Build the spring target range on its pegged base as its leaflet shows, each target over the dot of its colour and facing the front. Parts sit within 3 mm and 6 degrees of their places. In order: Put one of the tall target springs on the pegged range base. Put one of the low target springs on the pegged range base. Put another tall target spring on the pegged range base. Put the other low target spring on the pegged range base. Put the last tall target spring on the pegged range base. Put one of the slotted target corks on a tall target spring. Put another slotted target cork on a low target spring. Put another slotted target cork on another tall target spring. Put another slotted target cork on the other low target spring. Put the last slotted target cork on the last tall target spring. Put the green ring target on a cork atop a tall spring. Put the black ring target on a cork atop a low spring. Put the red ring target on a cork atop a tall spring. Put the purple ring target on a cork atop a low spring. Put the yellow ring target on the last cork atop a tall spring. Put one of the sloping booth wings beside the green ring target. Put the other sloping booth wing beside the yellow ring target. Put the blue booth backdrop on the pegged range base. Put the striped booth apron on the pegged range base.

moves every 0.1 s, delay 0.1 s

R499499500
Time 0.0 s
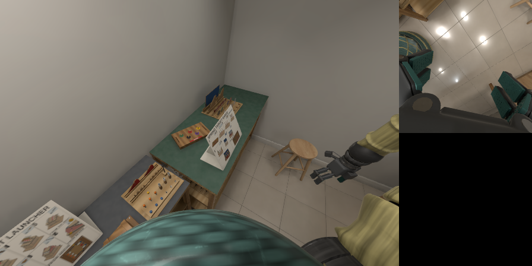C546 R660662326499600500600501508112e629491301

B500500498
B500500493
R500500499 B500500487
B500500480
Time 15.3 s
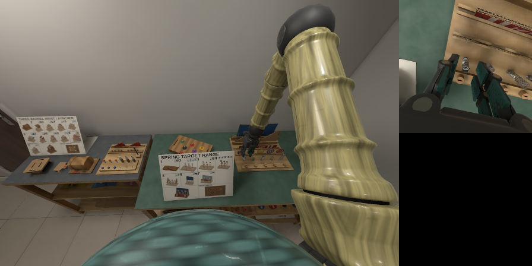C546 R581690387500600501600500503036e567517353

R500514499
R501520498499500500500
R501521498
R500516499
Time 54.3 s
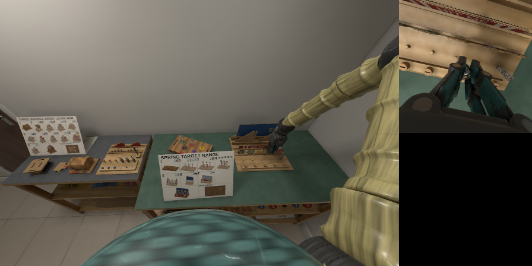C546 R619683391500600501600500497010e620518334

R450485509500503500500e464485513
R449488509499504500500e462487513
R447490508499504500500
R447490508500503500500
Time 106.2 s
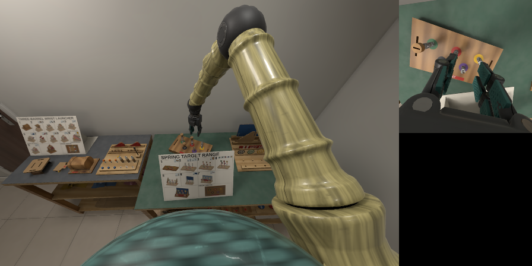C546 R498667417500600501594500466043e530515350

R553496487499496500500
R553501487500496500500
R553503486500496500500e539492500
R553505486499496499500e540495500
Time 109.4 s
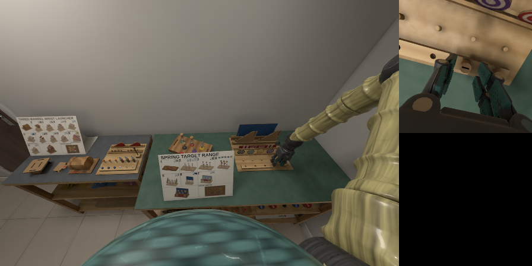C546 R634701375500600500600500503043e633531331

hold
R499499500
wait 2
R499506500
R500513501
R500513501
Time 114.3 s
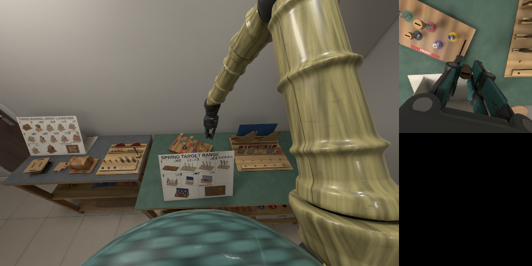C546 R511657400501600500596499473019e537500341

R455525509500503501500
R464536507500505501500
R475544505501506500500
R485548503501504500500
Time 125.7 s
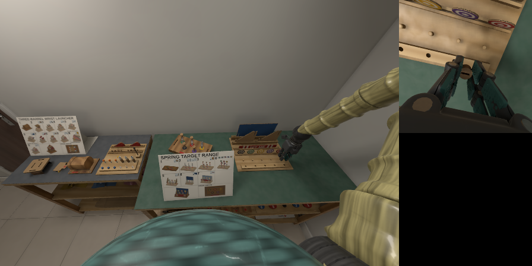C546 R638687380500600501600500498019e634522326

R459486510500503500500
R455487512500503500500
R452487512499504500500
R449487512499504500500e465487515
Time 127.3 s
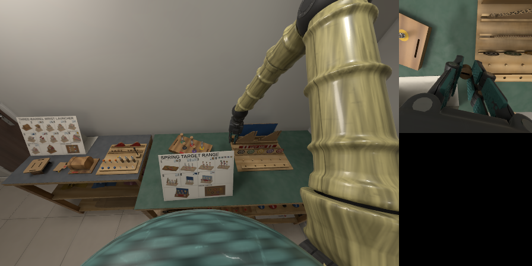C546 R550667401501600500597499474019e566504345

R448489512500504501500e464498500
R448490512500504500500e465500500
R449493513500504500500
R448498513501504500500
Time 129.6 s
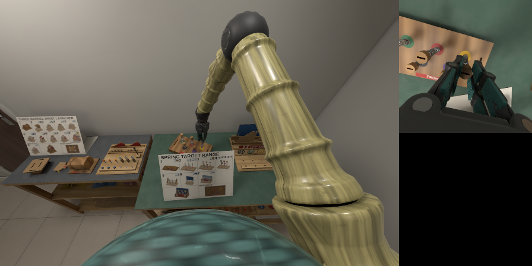C546 R505680412500600500591500460019e530520352

R499503500
R499504500
R500505500
R500505500
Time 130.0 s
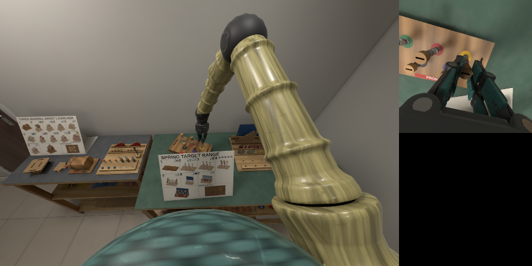C546 R505681412500600500591500460019e529522353

R500505500
R500505499
R500505500
R500505500
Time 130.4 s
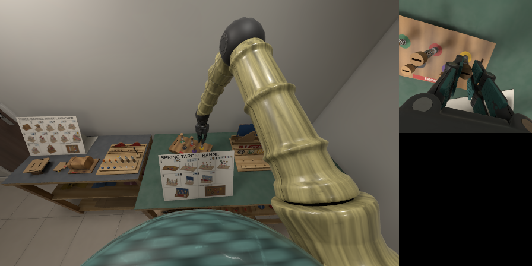C546 R505684411500600500591500460019e529524354

R500503500
hold
hold
R499500500500500500523
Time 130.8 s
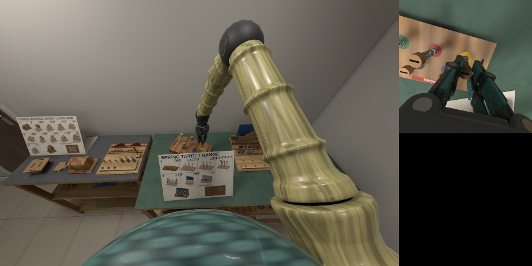C546 R505685412500600500591500460019e529524354

hold
hold
hold
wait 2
R500491499
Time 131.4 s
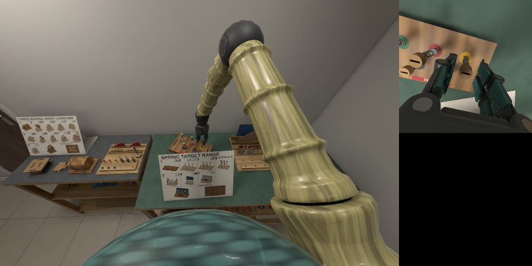C546 R505685412500600500591500460043e529524354

R502481499500501500500
R508469499500506500500e510476491
R517466497500511500500
R532476497500515500500
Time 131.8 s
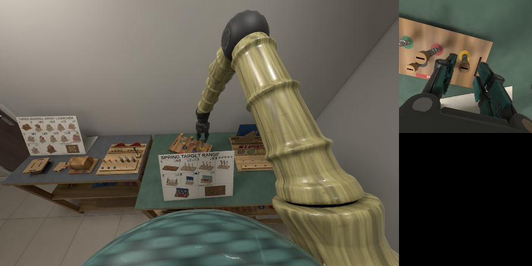C546 R507675411500600500589500454043e532515350

R545492495499516500488
R550503495499516501500
R551509495500516500500
R551511493500516500500
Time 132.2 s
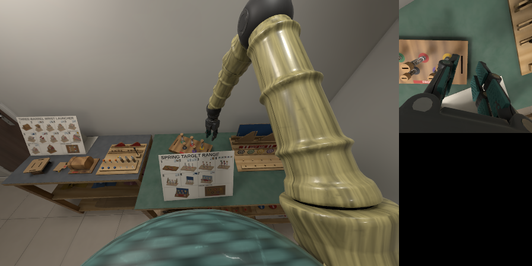C546 R526672409499600500575500434031e542511350

R550510493500516500500
R551510494500516499500
R551511494500516499500
R550510494500516500500
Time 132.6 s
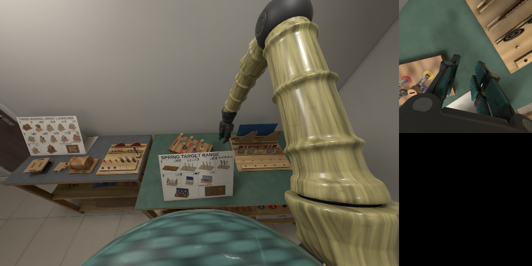C546 R549677407500600500557500418031e554513352

R550510494500516500500e533506502
R551510494500516500500
R551511494500516500500
R550511494500516499500
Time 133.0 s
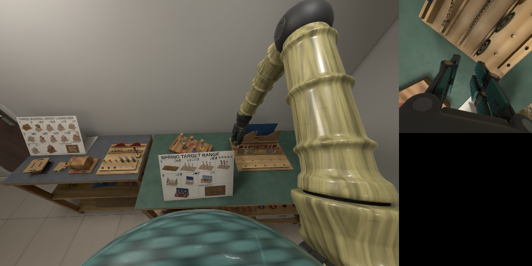C546 R571682404499600500535500406031e569516352

R549511494500515499500
R544513495501514500500
R539516495501513500500
R526516496500510499500
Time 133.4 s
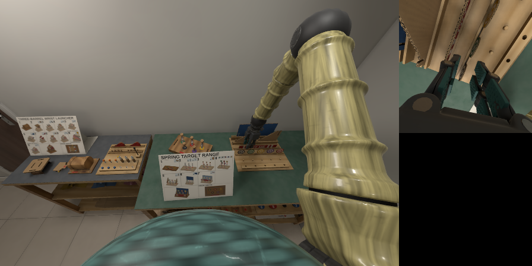C546 R592688402499600501512501401031e581522353

R512513499500506499500
R502507500
R500501499500501500500
hold
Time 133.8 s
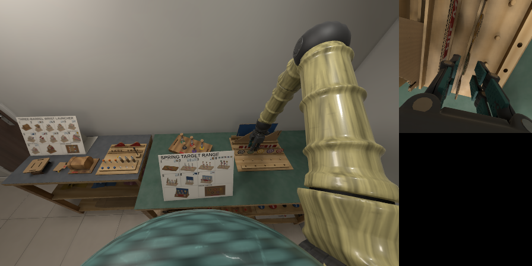C546 R597692401500600500504500400031e583525354

hold
R499500500
hold
R498500500
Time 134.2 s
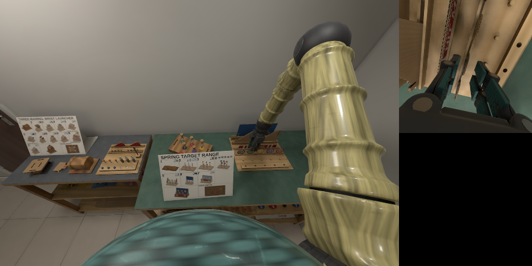C546 R597692401499600500504500400031e583525354

R497500500
hold
hold
R500499499
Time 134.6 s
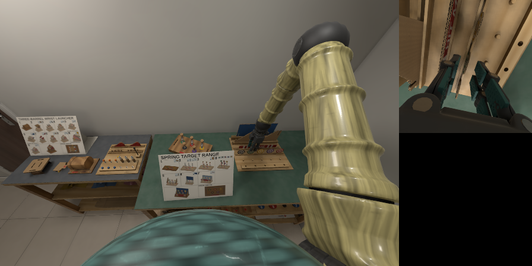C546 R597692401500600500504500400031e582525354

hold
R500503499
R500513500
R500522500
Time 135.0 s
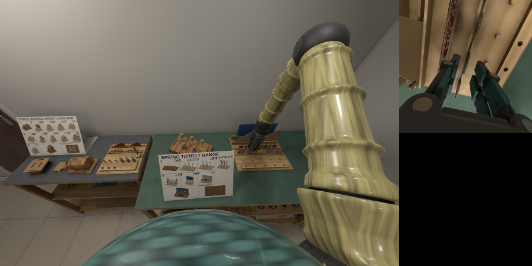C546 R597694401500600500504500400031e583527355

R501528499
R501526499500500499500
R500518499
R499509500500500500500
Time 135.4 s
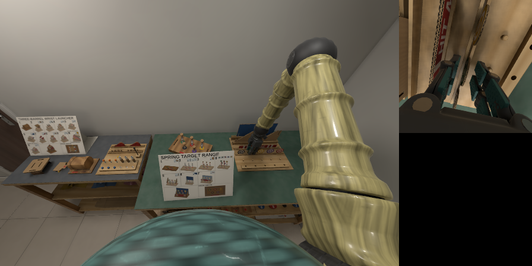C546 R597705401500600500504500400031e582536358

R500503499
hold
hold
R499499500500500500470
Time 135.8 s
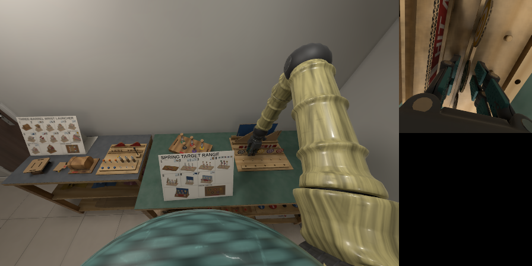C546 R597707401500600500504500400031e583537359

hold
hold
hold
hold
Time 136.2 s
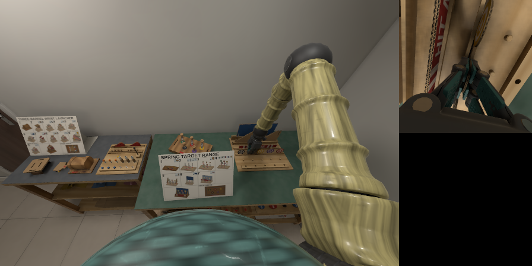C546 R597706401500600500504500400003e583537359

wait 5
R501500499
hold
hold
hold
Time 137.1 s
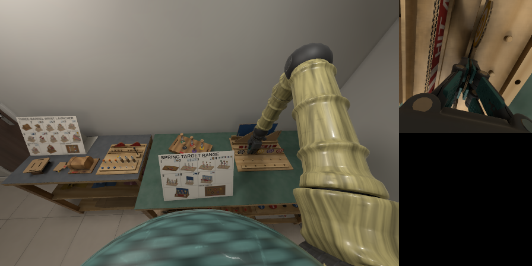C546 R598706401500600500504500400003e584537358

R499491499
R497480500
R488469502500502500500
R477465504500504500500e479471493
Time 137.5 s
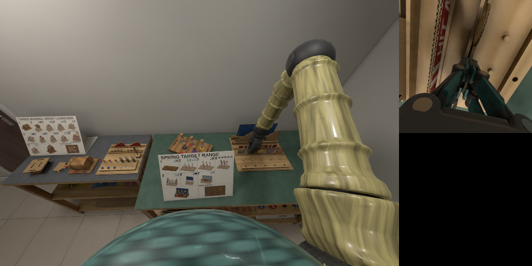C546 R596701401500600500504500400003e581530356

R464469507500504499500e468475496
R455476510499504500500
R451483511499505500500
R449487511500505500500
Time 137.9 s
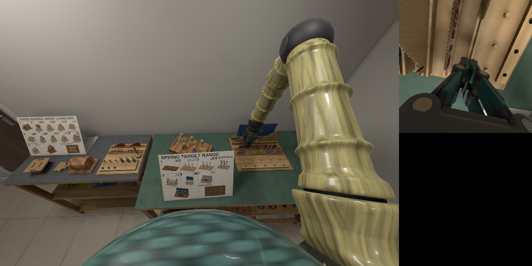C546 R580689404500600500497500400003e565522355

R447489510500504500500
R447491511500504500500
R448492511500504500500
R448492510500504501500
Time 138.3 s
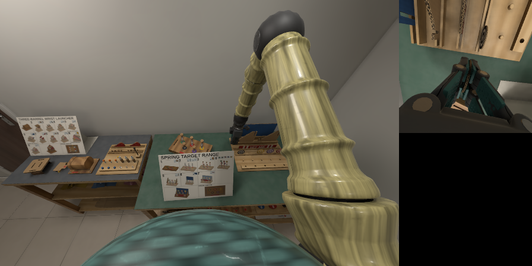C546 R557684409501600499490500400003e545520355

R448492511501505501500
R448492511501505500500
R448492510500504500500
R448492511500504500500e465503492
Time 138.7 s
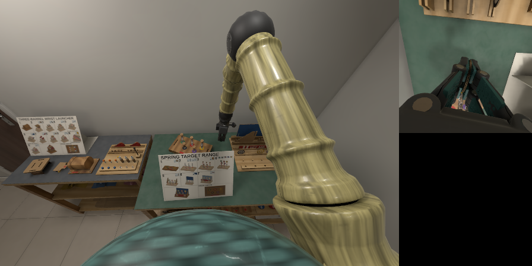C546 R534681414501600500483500401003e526520352

R448492511500504501500e466505492
R448492510500504501500e466505491
R447492510500504500500e476505494
R447493510500504500500e488505498
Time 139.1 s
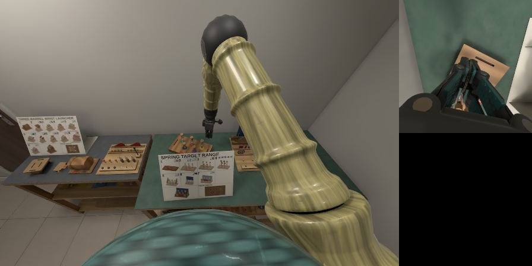C546 R512677418500600499477500403003e512522348

R449493510500505501500e495505500
R450494510500505501500e497507502
R449494511501504500500e497509503
R448495510501504500500e498512505
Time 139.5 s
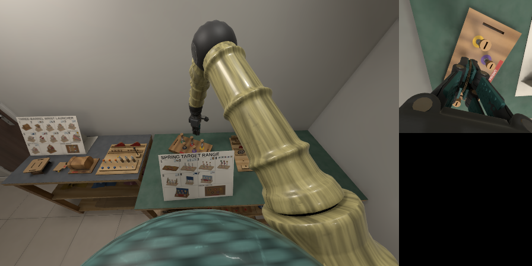C546 R489674423501600499470499405003e509526348

R451498509500505501500e498516506
R456501509500505501500e497519507
R470506506e498518507
R483507504e499512504
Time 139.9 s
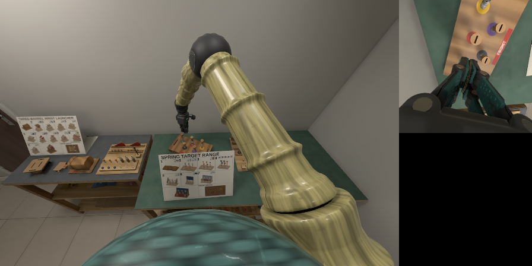C546 R469674427501600499464500407003e507533351

R492505501
hold
hold
hold
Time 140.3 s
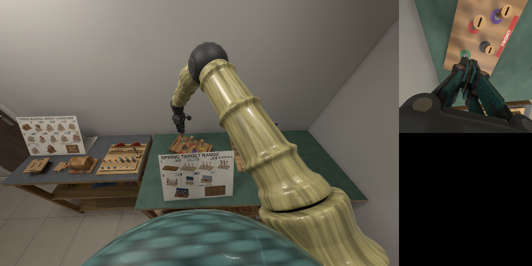C546 R466676428500600500464500407003e507535352

hold
hold
R500501500
R501502500
R501504500
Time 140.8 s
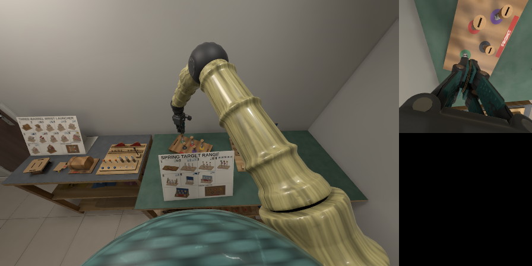C546 R466676428500600500464500407003e507535352

R500504500
R500504500
R500504500
R500504500
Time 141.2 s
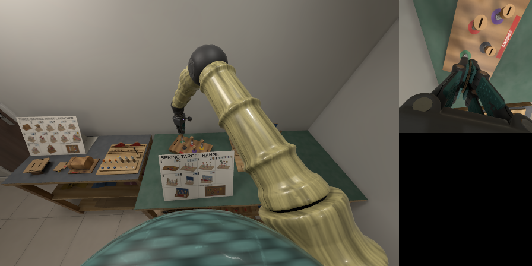C546 R466678428500600500464500407003e507537352

R500504500
R500504500
R500504500
R500503499
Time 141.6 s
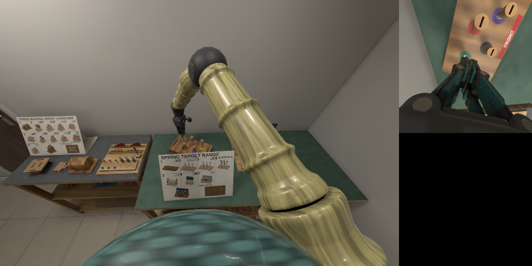C546 R466680428500600500464500407003e507538352

R500502499
hold
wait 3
R501501500
hold
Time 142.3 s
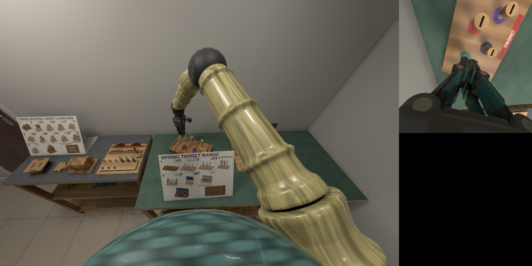C546 R466681428500600500464500407003e507539353

hold
hold
R500501500500500500514
hold
hold
